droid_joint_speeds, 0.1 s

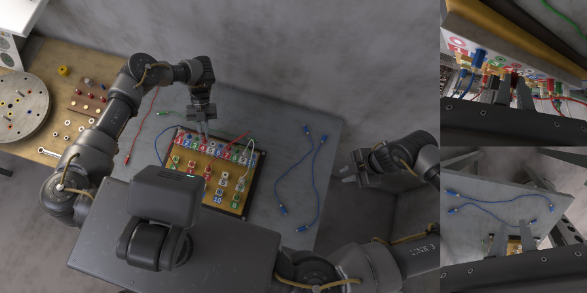R joints 98 62 -121 109 -59 12 21, 412 -380 198, -13 28 -95, -91 -42 0, 21. L joints 77 8 -127 58 -64 54 -18, 431 127 101, -69 -27 -68, 37 -93 0, 12. Torso joints 895. Base. Camera 83 -101 1238, 27 13 -95, 31 -95 -4

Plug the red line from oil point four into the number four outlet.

[0.00, 0.00, 0.00, 0.00, 0.00, 0.00, 0.00, 0.81, -0.04, -0.05, -0.06, -0.11, 0.03, 0.05, -0.03, 1.00, 0.000, 0.000, 0.000, 0.00]
